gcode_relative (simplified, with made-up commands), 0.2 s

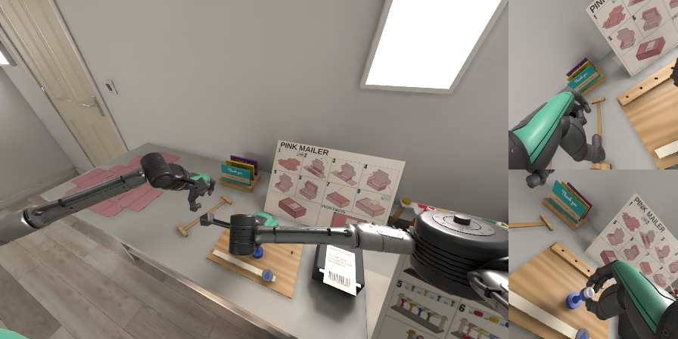R 427 51 90, 5 -4 -100, 97 -23 6, 17, tips 12 31 124, 25 64 126, 6 61 125, -10 43 56, -22 42 51. L 497 239 153, 0 1 -100, -97 23 0, 28, tips 16 -17 107, 16 -77 108, 7 -44 74, -10 -40 66, -22 -39 60. Base. Head 9 31. Camera 120 14 571, 80 13 -58, 15 -99 -1

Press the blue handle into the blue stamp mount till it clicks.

T1 G91 G1 X0.0 Y0.0 Z0.0 A0.0 B0.0 C0.0 S30.2
T1 M100 (thumb) 1.2 -7.7 -0.1
T1 M100 (index) -0.9 8.0 -0.9
T1 M100 (middle) 0.0 7.7 -0.2
T1 M100 (ring) 0.1 -1.2 4.3
T1 M100 (little) -0.3 -1.0 3.0
T2 G91 G1 X0.0 Y0.0 Z0.0 A0.0 B0.0 C0.0 S27.8
